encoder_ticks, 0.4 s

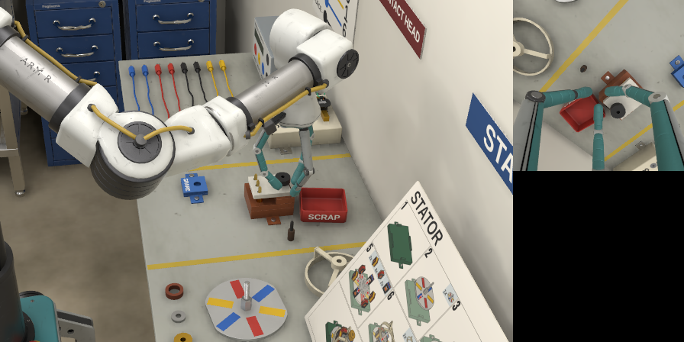R joints 49 37 -45 80 -124 99 107, 579 -223 89, 0 0 -100, -18 98 0, 23, tips 0 -18 199, 15 9 199, -16 9 199. Torso joints 449. Base. Camera 165 -1340 1018, 24 76 -60, 96 -27 4
2609,2472,1534,2957,632,3171,3264,23,0,-18,199,15,9,199,-16,9,199,449,0,0,2048

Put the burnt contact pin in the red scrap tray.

2611,2537,1480,2943,678,3101,2799,10,0,-18,199,15,9,200,-15,8,199,449,0,0,2048
